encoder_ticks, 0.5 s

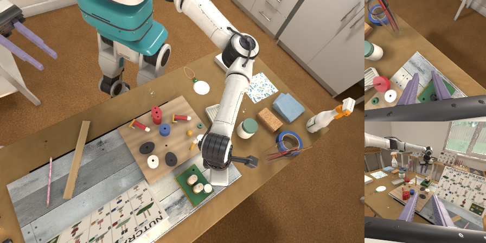R joints 122 39 -130 114 16 22 81, 427 44 337, 5 91 -40, 100 -6 -1, 40. L joints 61 71 -62 68 -118 92 106, 429 658 130, -10 33 -94, 94 35 2, 37. Torso joints 357. Base. Camera 635 518 801, -43 -9 -90, -43 90 11
3439,2493,569,3344,2233,2301,2966,40,2741,2850,1346,2818,701,3089,3250,37,357,0,0,2048

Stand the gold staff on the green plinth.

3439,2493,568,3345,2233,2300,2966,40,2692,3001,1334,3331,660,3175,3364,32,357,0,0,2048
